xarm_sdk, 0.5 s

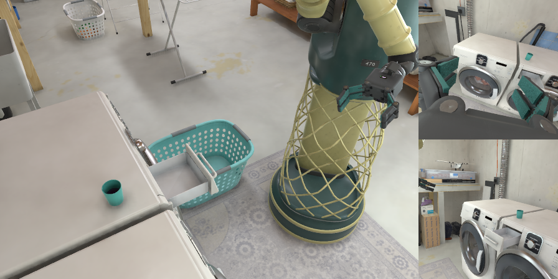R 619 -77 252, 81 -47 -35, -54 -83 -14, 112. Camera 1396 -271 825, -70 -20 -69, -27 96 -2
arm.set_servo_cartesian([619.1, -77.2, 252.4, -158.3, -68.2, -53.5])
arm.set_gripper_position(849)

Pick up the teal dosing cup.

arm.set_servo_cartesian([648.8, -178.1, 223.0, -161.0, -68.8, -51.5])
